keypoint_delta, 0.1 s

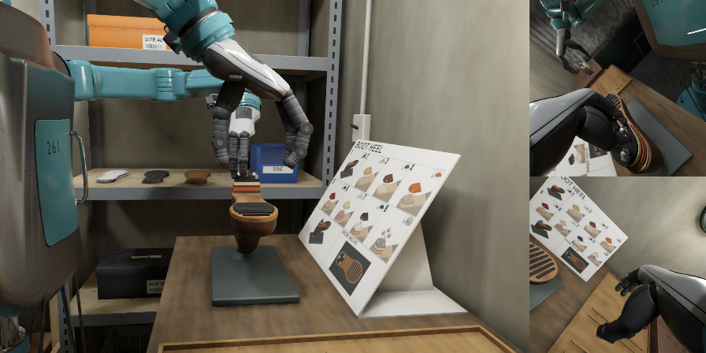R -9 47 484, 0 100 0, 99 0 14, 69, tips 15 5 124, 21 89 126, 4 89 125. L -53 112 814, 0 100 1, -7 -1 100, 13, tips 18 -31 125, 24 -59 126, 5 -58 124. Base. Camera 314, 0 15 99, 100 -2 0

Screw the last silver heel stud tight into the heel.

R500500500t501500500i500500500m500499500 L501500501483499502517499494t499503500i500495500m500495501 B500500500
